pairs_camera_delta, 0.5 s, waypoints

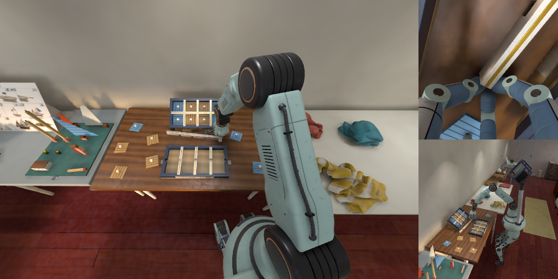R 66 -19 863, 1 45 89, 7 -89 45, 8, tips 0 -12 147, 10 6 146, -10 6 146. Base. Camera 713, 0 -58 -82

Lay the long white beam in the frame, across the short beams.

position x=-40 y=+27 z=-20 rotation rx=-8.3 ry=-0.3 rz=+0.2 grip=-1 thumb thumb_x=+0 thumb_y=+1 thumb_z=-1 index index_x=+0 index_y=+0 index_z=+0 middle middle_x=+0 middle_y=+0 middle_z=+0
